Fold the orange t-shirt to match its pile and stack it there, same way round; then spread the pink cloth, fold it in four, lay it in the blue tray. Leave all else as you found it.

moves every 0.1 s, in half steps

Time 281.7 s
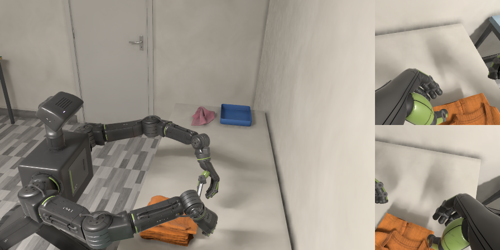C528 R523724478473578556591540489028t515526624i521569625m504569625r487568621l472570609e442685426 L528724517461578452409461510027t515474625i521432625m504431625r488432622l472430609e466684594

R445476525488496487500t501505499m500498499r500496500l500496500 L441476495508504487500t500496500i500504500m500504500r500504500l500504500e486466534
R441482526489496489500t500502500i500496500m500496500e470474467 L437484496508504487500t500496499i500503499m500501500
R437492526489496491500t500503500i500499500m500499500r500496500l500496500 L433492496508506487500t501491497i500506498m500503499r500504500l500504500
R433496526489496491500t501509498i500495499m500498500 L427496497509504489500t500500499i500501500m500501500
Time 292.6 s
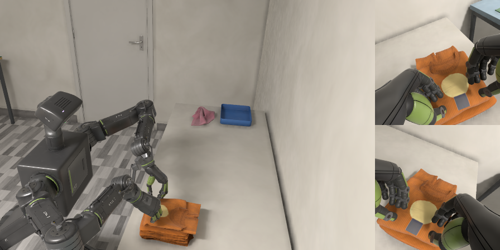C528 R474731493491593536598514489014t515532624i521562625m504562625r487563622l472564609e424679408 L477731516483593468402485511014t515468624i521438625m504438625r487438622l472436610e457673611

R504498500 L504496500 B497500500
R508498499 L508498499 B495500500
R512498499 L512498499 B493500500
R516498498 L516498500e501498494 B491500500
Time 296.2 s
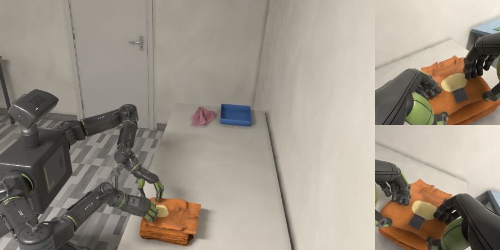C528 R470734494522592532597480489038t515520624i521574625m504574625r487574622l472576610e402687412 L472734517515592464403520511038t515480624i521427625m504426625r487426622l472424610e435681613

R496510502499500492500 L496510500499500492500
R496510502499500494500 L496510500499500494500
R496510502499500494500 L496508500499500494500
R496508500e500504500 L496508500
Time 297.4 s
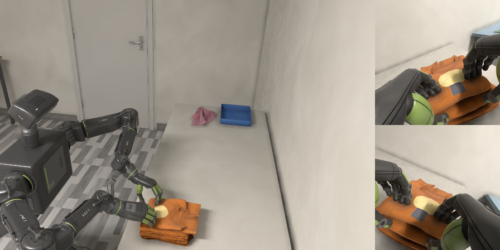C528 R469740494531590531595471489041t515519624i521575625m504575625r487576622l472578610e402693411 L472740517523590463405529511042t514481624i521425625m504424625r487424622l472422610e436687612

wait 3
Lm500501499
Rm499501500
Lm500501500
hold
Rt500502500i500498500m500498500r500498500l500498500 Lt501498500i500502500m500502500r500502500l500502500
R500498500500500496500t500505500i500499500m500499500r500495500l500495500 L500498500500500496500t501496500m500501500r500506500l500505500
R502500500499500492500t500502500i500499500m500498500r500497500l500499500 L502500500499500492500t500498500m500502500r500503500l500500499
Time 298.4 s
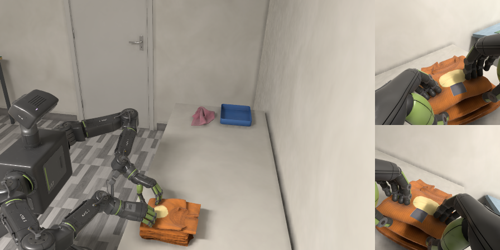C528 R469740494532590531595470489039t515520624i521574625m504574625r487574622l472576610e402693411 L472740517524590463405530511039t515480624i521426625m504426625r487426622l472425610e436687612

R502500502499500492500t500504499i500498500r500495500l500496500 L502500500499500490500t500497500i500502500m500501500r500505500l500505500
R502498502499500492500t500501500m500498500r500498500l500499500 L500500500499500490500t500499500m500502500r500502500l500502500
R502498500499500490500t500499500i500501500m500501500r500497500l500496500 L500500500497500490500t500497500i500502500m500501500r500504500l500504500
R502500500499500490500t500505499i500498500m500499500 L502500500497500490500t501490498i500505499m500503499l500503500
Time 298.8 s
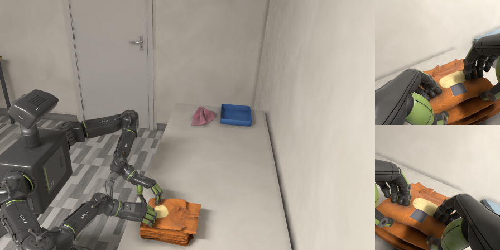C528 R470740494539587530592462490035t516523624i521573625m504573625r487570622l472572610e402695411 L473740517532587462408538510035t515478624i521429625m504428625r487431622l472429609e436690612

R502500500499502490500t501512498i500494499m500497500r500498500 L502500500499500490500t501482496i500509498m500505499r500503500
R502500500499502490500t501515497i500492499m500496499 L502502500499500492500t501481495i500509498m500505499l500502500
R500500500499500490500t501514496i500492498m500495499r500498500l500498500 L500500500499500492500t500492499i500505500r500503500l500503500
R498498500499500490500t501512497i500493499m500494499r500497500l500496500 L500498500499500490500t500503502i500500501m500502501r500504500l500504500
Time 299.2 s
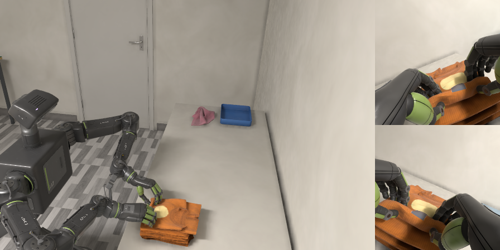C528 R471741494545584529589456489013t517538621i521565624m504568624r487568622l472570610e402698411 L474740517537584461411544510012t516462621i521436624m504433624r487434622l472432609e436692612

R498498500499500490500t500508498i500494499r500497500 L500498500499500490500i500500501m500502501r500504500l501504500e502504498
R498500502499500490500t500506499m501496500r500497500l500496500 L498500500499500490500t500501501i500502500m500503500r500504500l501504500e502502500
R500500500499500492500t500505499i499495499m501496500r500496500l500496500 L498500500499500490500m500503500r500504500l500503500
R498500500499500492500t500505499i499494499m500496500r500496500 L498500502499500490500t500497500i500503500m500503500r500504500l500503500
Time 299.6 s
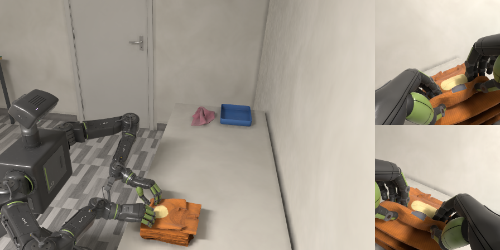C528 R472741494550582528586450490005t517542620i521562624m504564624r487564622l472565610e402700411 L474741516543581460414550510013t516465623i521438625m504435625r487437622l473437609e437693612

R498498500499500490500t500506498m500496499r500496500l501497500 L500498502499500490500
R498500500499500490500t499507498i500493499m500496499r500497500l501497500 L500500500499500490500t500497499i500503499m500502499r500503499l500502500
R500500500499500490500i500493498m500496499r500497499 L498500500499500490500t500497499i500503499m500503499r500504499l500502500
R500500500499500490500t500508497 L498500500499500490500t500497499l500502500
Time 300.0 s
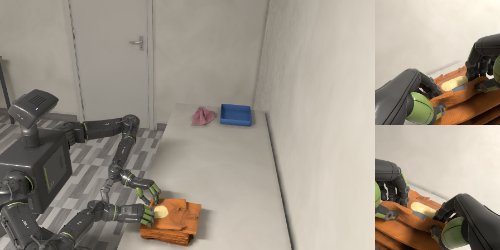C528 R472741494557577528582443490003t517543621i520561624m504562624r487561622l473562610e401703411 L475741516549577460419557510009t516463623i521440624m504438624r487440622l472440609e437696611

R498498500499500490500i500492498m500496499r500497500l500498500e500504500 L498500500499500490500m500502500
R498498502499500490500 L498500500499500490500
R498498502499500490500 L498498502499500492500
R498500500499500490500t499509497i500492497m500496499r500498499l500499500 L498498502499500492500i500502500
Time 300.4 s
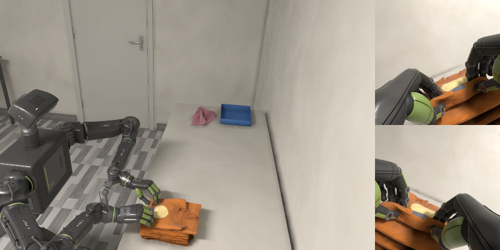C528 R472741494563573527577437491003t518543621i521560625m504561624r487559622l473560610e401704411 L475740517554573459423563509008t516463623i521440624m504439624r487442622l473440609e437698611

R498500500499500490500 L498500500499500490500
R498500500499500492500t499510496i500491497l500499500 L498500500499500490500
R498498500499500494500m500496498r500498500 Lt500497499m500501500l500501500
Li500502499r500502500
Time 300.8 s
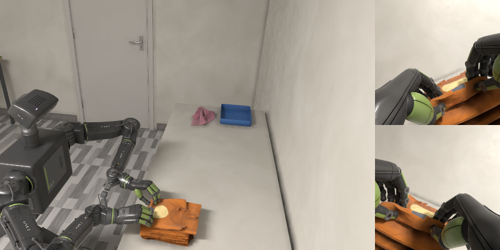C528 R472740494566570526574433491002t518543621i521560625m504560625r487557622l473559610e401707411 L475741516558570459426567509008t516463622i521440625m504439625r487442622l472441609e437700611

L500498500500500498500
hold
hold
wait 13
R498494502 L498494502
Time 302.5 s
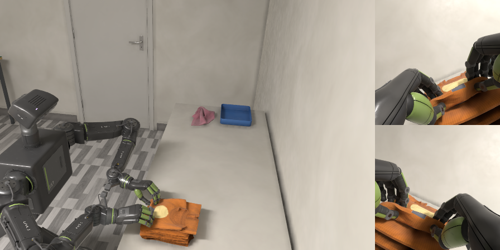C528 R472740494566570526574433491002t518543621i521560625m504560624r487557622l473559610e401707411 L475741516559570459426567509008t516463622i521441624m504439625r487443622l472441609e437700611

R498492502500500498500 L496490502500498498500
R496488500500500496500 L496488500e502494500
R496488500 L496488500498500498500e502488498
R496488500500500496500 L494488501498500496500e500496502
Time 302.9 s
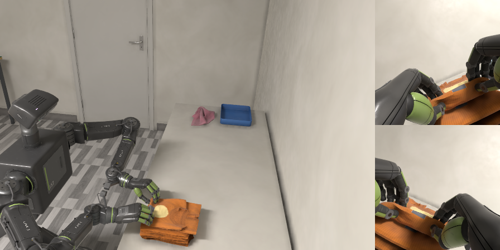C528 R472739494567569526573432491002t518543621i521560625m504560624r487557622l473559610e400706411 L475739517560569459427568508007t516462622i521441624m504439625r487443622l472441609e437699611

R494490503 L494492501500500496500
R492494501500500496500 L494496501
R492496501 L492496501500500498500
R492500501500500498500 L490498501500500496500
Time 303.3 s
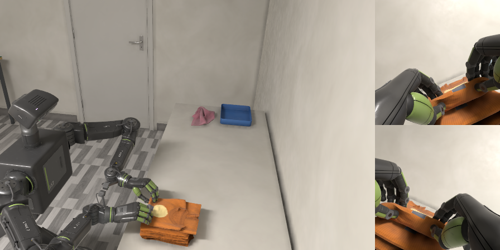C528 R471738494569567526571430492002t518543621i521560625m504560624r487557622l473559610e400707411 L473738517561567458429570508007t516462622i521441624m504440625r487443622l472441609e437699611

R492498501500500496500 L490500501
R490498501 L488498501500500498500
R488498501500500498500 L488498501500500496500
R486498502500500498500 L488498501
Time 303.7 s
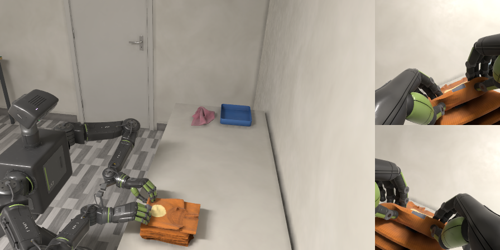C528 R469738494571566526569429492002t518543621i521560625m504560624r487557622l473559610e400708410 L471738517563566458431572508007t516462622i521441624m504440625r487443622l472441609e437701611

R486498502500500496500 L486498502500500498500
R484498502 L484498502500500498500e501500496
R484500502500500498500e500498500 L484500502500500498500e501500496
R484500502500500498500 L484498502500500496500e501502496
